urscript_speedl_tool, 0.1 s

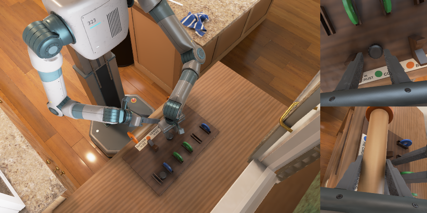R -39 1133 560, 72 65 24, 63 -47 -61, 49. L 50 1174 501, 1 100 1, -81 1 -58, 48. Base. Camera 1248, -1 87 49, 100 1 0

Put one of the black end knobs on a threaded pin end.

speedl(in_tool([0.000, 0.000, 0.000, 0.00, 0.00, 0.00]), a=5) # right
rq_move(177) # right
speedl(in_tool([0.000, 0.000, 0.000, 0.00, 0.00, 0.00]), a=5) # left
rq_move(160) # left
set_base([0.000, 0.000, 0.00])
